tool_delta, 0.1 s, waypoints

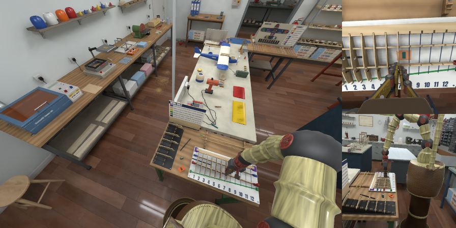R 424 968 209, -2 100 -6, 94 0 -33, 2. Base. Camera 1040, 0 78 62, 100 0 0

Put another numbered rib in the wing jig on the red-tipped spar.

R501501505500501501498 B500501500
